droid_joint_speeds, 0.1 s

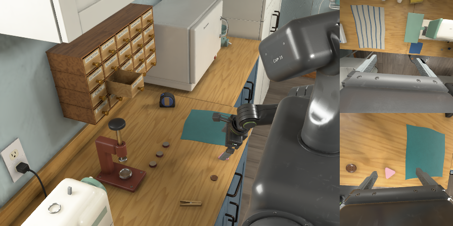R joints -25 56 127 27 -71 11, 338 -465 64, 41 -23 -88, 23 -91 34, 110. L joints -52 147 22 -16 105 138, 470 641 528, 0 0 -100, 0 -100 0, 110. Torso joints 829. Camera 96 499 925, 35 -73 -59, -91 -40 -4

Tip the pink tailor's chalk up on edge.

[0.03, -0.26, -0.15, -0.13, 0.04, -0.21, 0.36, -0.01, 0.00, -0.01, 0.00, 0.00, 0.00, 0.00, 0.000]
